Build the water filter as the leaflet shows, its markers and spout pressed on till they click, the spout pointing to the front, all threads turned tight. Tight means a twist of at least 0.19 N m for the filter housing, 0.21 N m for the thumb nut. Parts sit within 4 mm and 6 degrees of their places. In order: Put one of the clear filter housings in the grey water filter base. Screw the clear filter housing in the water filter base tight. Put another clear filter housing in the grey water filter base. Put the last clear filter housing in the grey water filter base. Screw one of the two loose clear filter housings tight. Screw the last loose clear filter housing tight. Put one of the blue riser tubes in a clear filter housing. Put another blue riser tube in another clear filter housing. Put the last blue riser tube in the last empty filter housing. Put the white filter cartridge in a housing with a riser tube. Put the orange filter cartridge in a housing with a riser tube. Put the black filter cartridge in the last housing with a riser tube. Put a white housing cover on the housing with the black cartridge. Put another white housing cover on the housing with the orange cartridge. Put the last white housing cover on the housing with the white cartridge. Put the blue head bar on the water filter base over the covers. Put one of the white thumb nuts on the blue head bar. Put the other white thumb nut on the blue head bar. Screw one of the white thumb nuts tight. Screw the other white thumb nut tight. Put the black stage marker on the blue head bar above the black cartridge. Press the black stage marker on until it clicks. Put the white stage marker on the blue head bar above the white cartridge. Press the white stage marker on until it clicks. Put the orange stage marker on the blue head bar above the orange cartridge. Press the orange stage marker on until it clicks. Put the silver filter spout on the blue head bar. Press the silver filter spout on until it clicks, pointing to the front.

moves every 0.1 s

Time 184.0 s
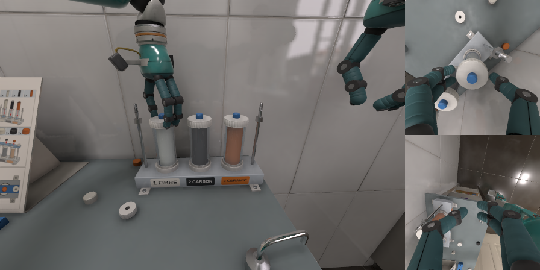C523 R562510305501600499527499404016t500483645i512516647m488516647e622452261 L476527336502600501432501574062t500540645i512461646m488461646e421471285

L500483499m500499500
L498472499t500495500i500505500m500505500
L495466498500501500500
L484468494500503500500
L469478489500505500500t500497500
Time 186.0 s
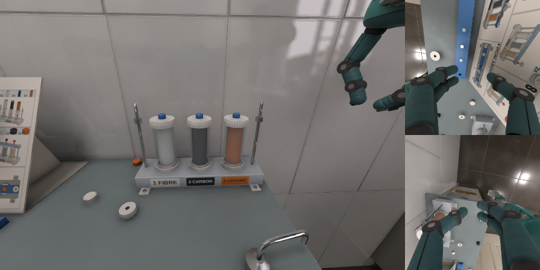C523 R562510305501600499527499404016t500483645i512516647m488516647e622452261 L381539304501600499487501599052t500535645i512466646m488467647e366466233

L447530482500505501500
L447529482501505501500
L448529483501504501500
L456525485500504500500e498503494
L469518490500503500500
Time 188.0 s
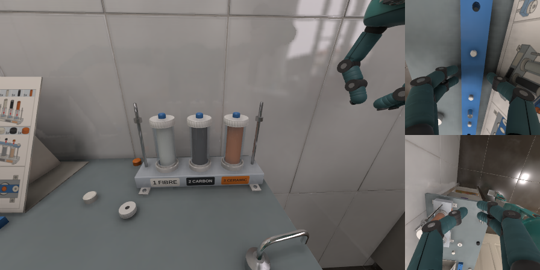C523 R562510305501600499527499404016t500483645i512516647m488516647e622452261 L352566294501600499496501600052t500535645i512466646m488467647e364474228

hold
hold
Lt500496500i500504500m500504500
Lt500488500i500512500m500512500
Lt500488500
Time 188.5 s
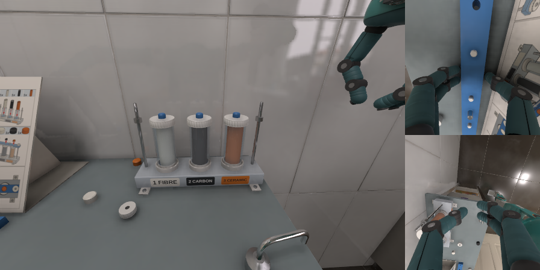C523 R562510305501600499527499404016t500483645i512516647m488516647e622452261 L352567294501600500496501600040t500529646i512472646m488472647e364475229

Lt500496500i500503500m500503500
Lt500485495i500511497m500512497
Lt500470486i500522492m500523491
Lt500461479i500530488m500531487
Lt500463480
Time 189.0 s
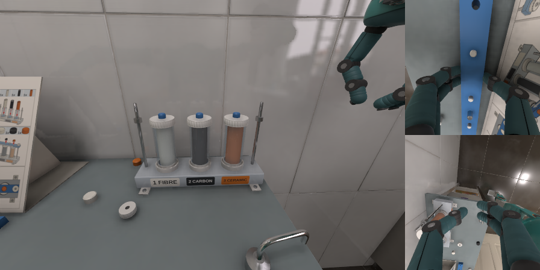C523 R562510305501600499527499404016t500483645i512516647m488516647e622452261 L352567294501600499496501600033t500525644i512474646m488474646e364475228

Lt500463480i500532487m500533486
hold
hold
hold
hold
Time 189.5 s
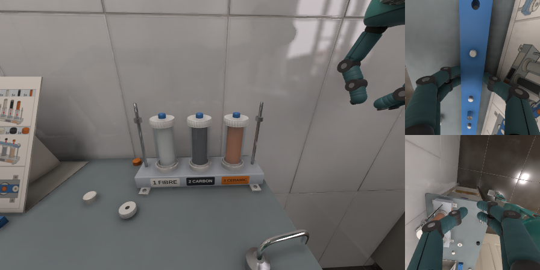C523 R562510305501600499527499404016t500483645i512516647m488516647e622452261 L352567294501600499496501600033t500524644i512474646m488474646e364475228

L499499500
hold
hold
hold
L502491500
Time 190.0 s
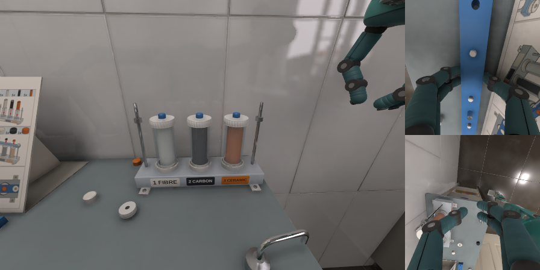C523 R562510305501600499527499404016t500483645i512516647m488516647e622452261 L352566294501600499496501600033t500524644i512474646m488474646e364475229

L506482501
L518476505
L532474508
L545472511
L551473511500500499500
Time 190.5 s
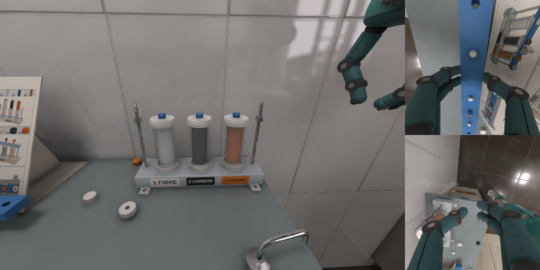C523 R562510305501600499527499404016t500483645i512516647m488516647e622452261 L367553298500600500496500600033t500524644i512474646m488474646e364469228

L554474512
L555474513
L556474513
L554475513e509498523
L555475513499500498500
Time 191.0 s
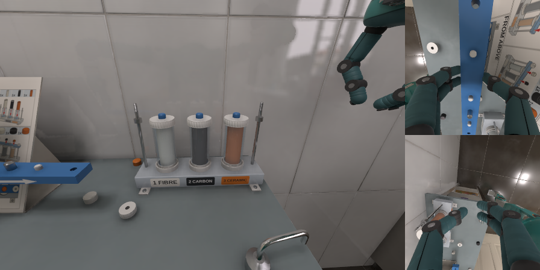C523 R562510305502600499527499404016t500483645i512516647m488516647e622452261 L397539305501600500496500600033t500524644i512474646m488474646e366467236

L555474514
L555475513
L555474513500500499500
L554475512500500498500
L555476513
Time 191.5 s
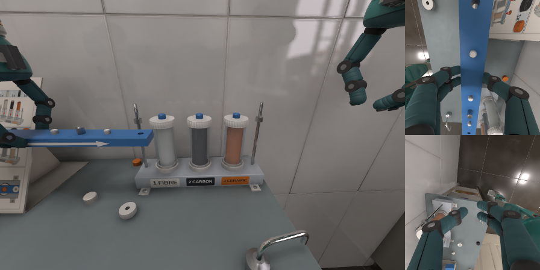C523 R562510305502600499527499404016t500483645i512516647m488516647e622452261 L427526312503600499496501600033t500524644i512474646m488474646e376468253

L556476513
L557479513500500499500e532494535
L558482514t500464482e536494534
L558484513500500498500e540496532
L559486513e543496529
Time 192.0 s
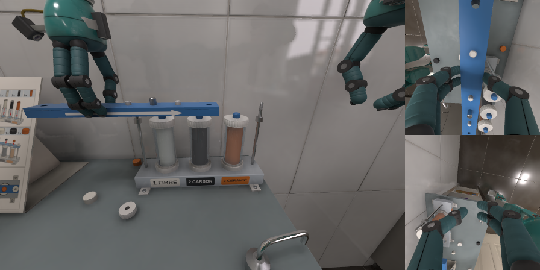C523 R562510305502600499527499404016t500483645i512516647m488516647e622452261 L458515319505600499496501600033t500524644i512474646m488474646e395466272

L559490513
L558493513500501499500
L553493513
L541494510501500499500
L527496506
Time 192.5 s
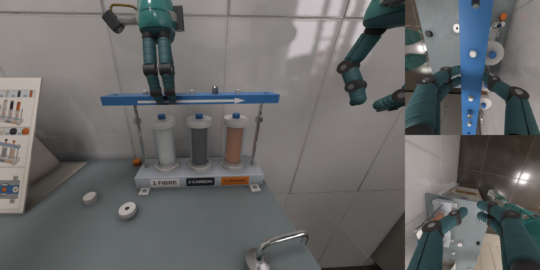C523 R562511305501600499527499404016t500483645i512516647m488516647e622452261 L485512325505600499497501600033t500524644i512474646m488474646e419464284

L513498503
hold
hold
hold
hold
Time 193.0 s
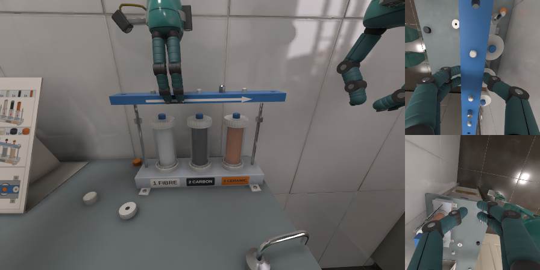C523 R562510305501600499527499404016t500483645i512516647m488516647e622452261 L487512326505600500497501600033t500524644i512474646m488474646e423464285

L500499506499500500500
L500500514498500500500
L500500519498500500500
L500501520
L500502517
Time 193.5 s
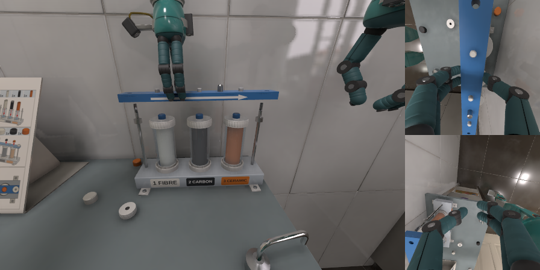C523 R562511305501600499527499404016t500483645i512516647m488516647e622452261 L487512334505600497497503600033t500524644i512474646m488474646e428464286

L499504513
L499503507
hold
hold
hold
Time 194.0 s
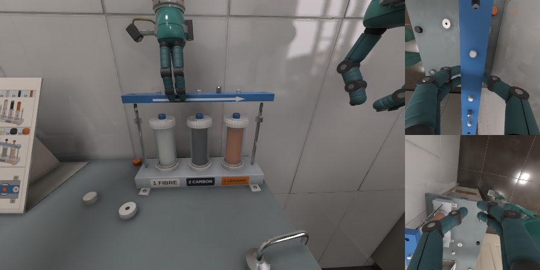C523 R562510305501600499527499404016t500483645i512516647m488516647e622452261 L487513336505600497497503600033t500524644i512474646m488474646e431464286

L501501501500500500500
L501503501499500501500
L501506501
L501507500
L500505500
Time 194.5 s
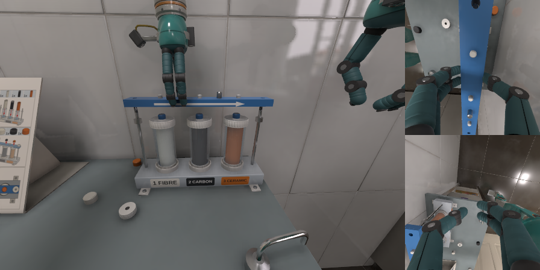C523 R562511305501600499527499404016t500483645i512516647m488516647e622452261 L487516337504600496497504600033t500524644i512474646m488474646e432465286

hold
hold
L500500500
L500502500
L499504500
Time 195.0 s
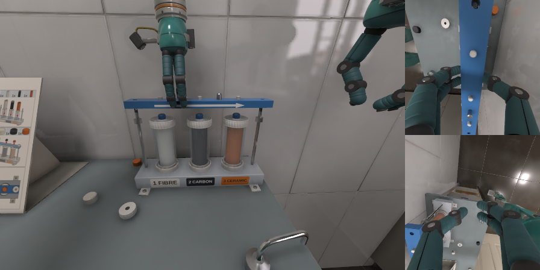C523 R562510305501600499527499404016t500483645i512516647m488516647e622452261 L487517337504600496497504600033t500524644i512474646m488474646e432466286

L499505500500500499500
L500505500
L500504499
L500504499
L499505500
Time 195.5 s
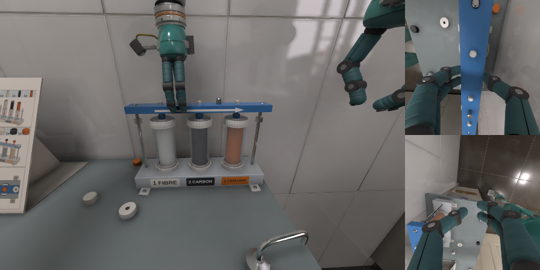C523 R562510305501600499527499404016t500483645i512516647m488516647e622452261 L487520337505600496497504600033t500524644i512474646m488474646e431467286

L500505500
L500505500
L500505500
L500505500
L500504500t500464483i500532486m500534485
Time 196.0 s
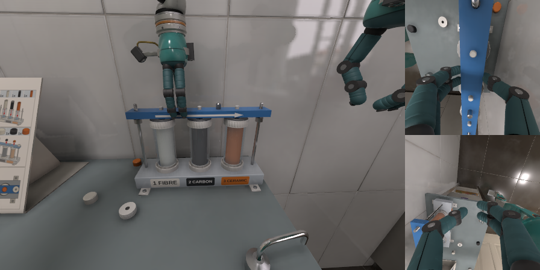C523 R562510305501600499527499404016t500483645i512516647m488516647e622452261 L487523337505600496497504600033t500524644i512474646m488474646e431469286

L500505500
L500505500
L500505500
L500506500
hold
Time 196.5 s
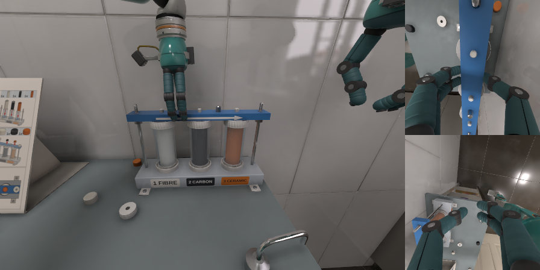C523 R562511305501600499527499404016t500483645i512516647m488516647e622452261 L487524337505600497497503600033t500525645i512475646m488475646e431470287

L500500501
L500500500
hold
hold
hold
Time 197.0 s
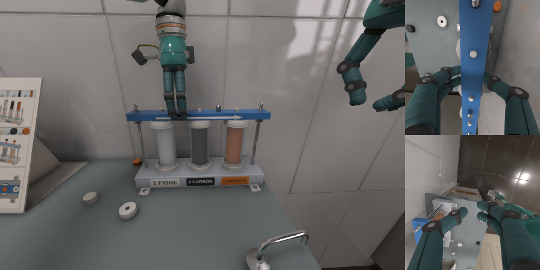C523 R562511305501600499527499404016t500483645i512516647m488516647e622452261 L487524337505600497497504600033t500525645i512475646m488475646e431469287

hold
Lt500470487i500526491m500527489
Lt500488496i500510497m500511497
Lt500501500i500499500m500499500
Lt500502500i500498500m500498500
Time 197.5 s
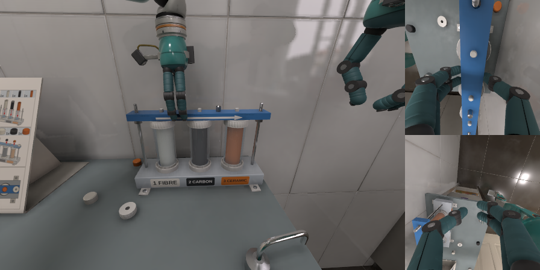C523 R562510305501600499527499404016t500483645i512516647m488516647e622452261 L487524337505600497497504600036t500527645i512473646m488473647e431469287

Lt500503500i500497500m500497500
Lt500503500i500497500m500497500
Lt500503500m500497500
L500500500500499500500
L500498500t500502500i500499500m500498500
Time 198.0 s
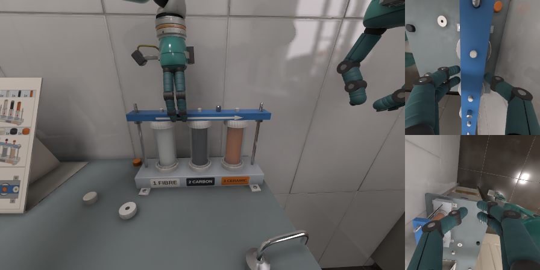C523 R562510305501600499527499404016t500483645i512516647m488516647e622452261 L487524337505600496496504600043t500530645i512470646m488470647e431470287

L500489500t500502501
L499478500t500501501i500499501m500501500
L496471498t500497500i500502500m500503499
L491469494t500499500i500500501m500501500
L478477485
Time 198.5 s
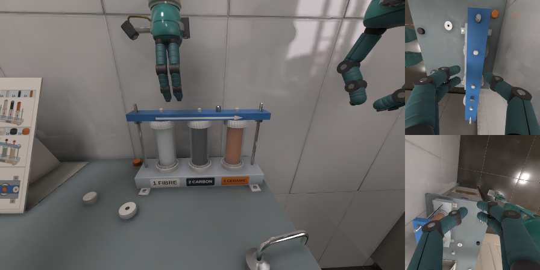C523 R562510305501600499527499404016t500483645i512516647m488516647e622452261 L484511335505600497496503600042t500530645i512470647m488470646e429464286

L464488477
L453500471
L448507468500500501500
L446513467
L448517467
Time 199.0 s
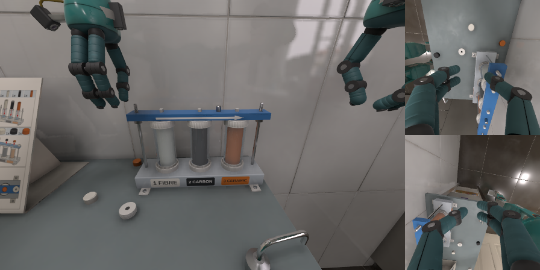C523 R562510305501600499527499404016t500483645i512516647m488516647e622452261 L458513318504600498496503600044t500531645i512469647m488470647e400464275

L450521467
L450525468500500501500
L450529469
L452531470500500501500
L453531470
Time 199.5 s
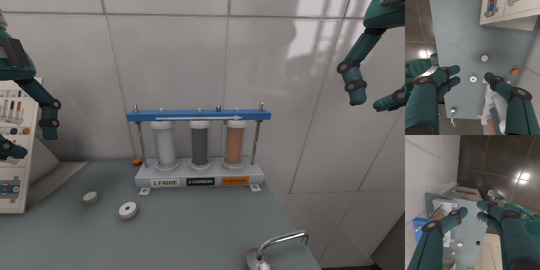C523 R562510305501600499527499404016t500483645i512516647m488516647e622452261 L431528301503600498496502600044t500531645i512469647m488470647e377468254

L453532470
L453532470500500501500
L454532470
L454532470500500501500
L454532470
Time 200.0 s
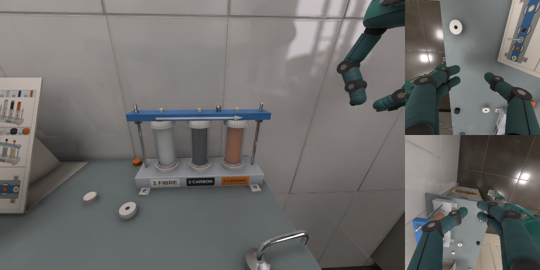C523 R562510305501600499527499404016t500483645i512516647m488516647e622452261 L406545285502600498496502600044t500531645i512469647m488470647e364465229

L455531471501500501500
L456529472
L465523478
L476516485
L488508492500500501500
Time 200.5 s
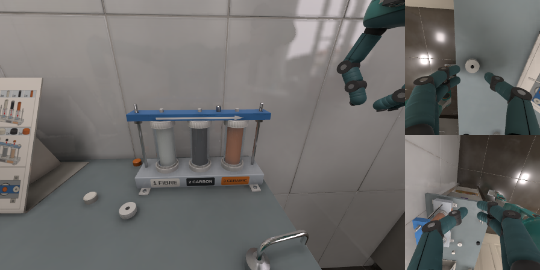C523 R562510305501600499527499404016t500483645i512516647m488516647e622452261 L388558273501600499496501600044t500531645i512469647m488470647e362460215

hold
hold
hold
hold
hold
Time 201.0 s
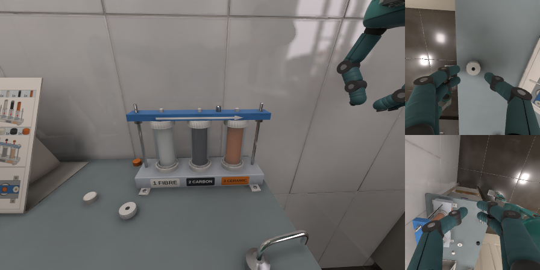C523 R562510305501600499527499404016t500483645i512516647m488516647e622452261 L387558273501600499496501600044t500531645i512469647m488470647e362459215

L501501501
hold
hold
hold
L500508501
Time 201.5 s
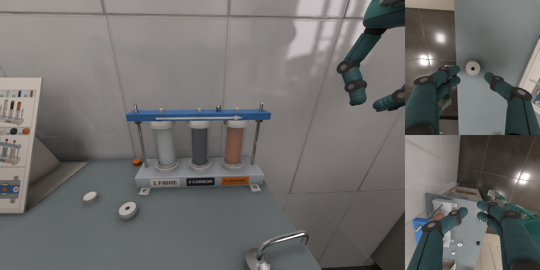C523 R562510305501600499527499404016t500483645i512516647m488516647e622452261 L388558273501600499496501600044t500531645i512469647m488470647e362460215

L499516501
L499520500
L499519500
L500511500
hold
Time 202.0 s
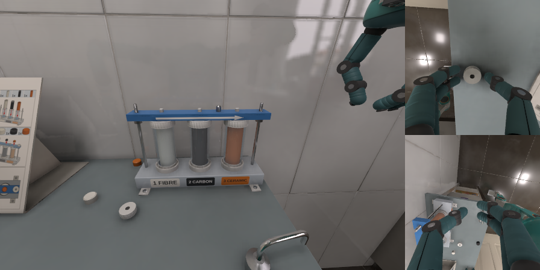C523 R562510305501600499527499404016t500483645i512516647m488516647e622452261 L388567273501600499496501600044t500531645i512469647m488470647e362465218

L500500500
Lt500496500i500505499m500504500
Lt500488500i500513499m500512500
Li500513500m500512500
Lt500498500i500502500m500502500
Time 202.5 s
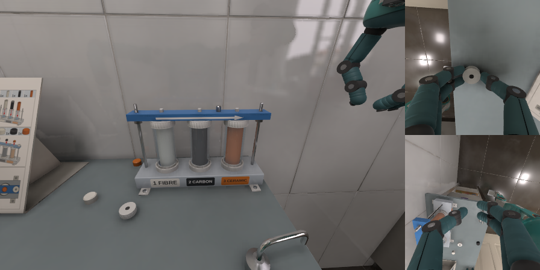C523 R562510305501600499527499404016t500483645i512516647m488516647e622452261 L387567273501600499496501600026t500522646i512479647m488479647e362465218

Lt500490497i500507498m500507498
Lt500481492i500515494m500514495
Lt500474488i500520492m500520492
Lt500477489i500520492
Lt500479491i500519494m500518494
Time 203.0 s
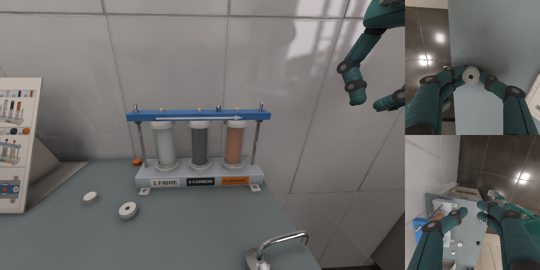C523 R562510305501600499527499404016t500483645i512516647m488516647e622452261 L387567273501600499496501600021t500519644i512480646m488481646e362465218

Lt500484494i500515496m500513496
hold
Li500515495
hold
L499500500
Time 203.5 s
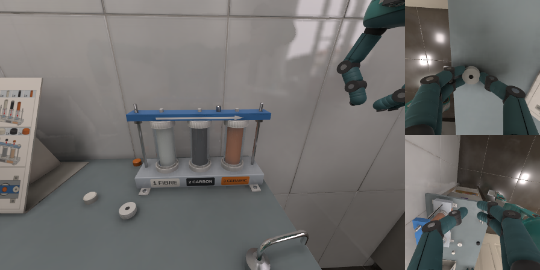C523 R562510305501600499527499404016t500483645i512516647m488516647e622452261 L387567273501600499496501600022t500519645i512480646m488481646e362465218

hold
hold
hold
L506494505500496500500
L514487513500490500500
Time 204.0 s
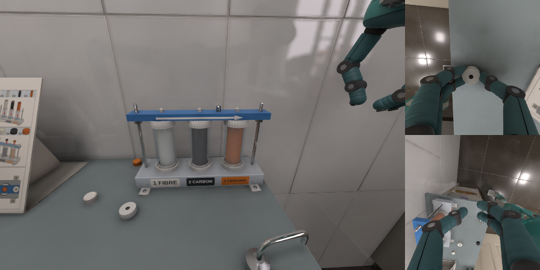C523 R562510305501600499527499404016t500483645i512516647m488516647e622452261 L389565275501600499491501600022t500519645i512480646m488481646e362465218

L525477522500483500500e503501516
L533471528500477500500
L536466532500474500500
L537466533499472499500
L537464534499471499500t500482493i500516494m500514495
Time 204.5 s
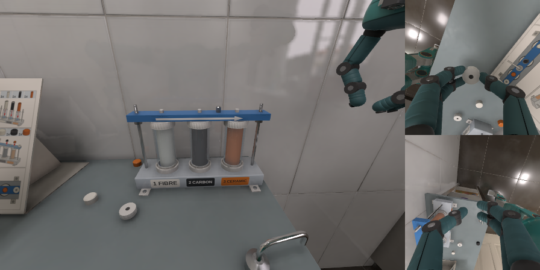C523 R562511305502600499527499404016t500483645i512516647m488516647e622453261 L407549291501600499449501586022t500519645i512480646m488481646e365468230

L537463533500470500500t500480492i500518493m500516494
L537462533500469500500t500478490i500520492m500518493
L537463533500468500500t500476489i500521492m500519493
L536463532500467500500
L537463532500467500500
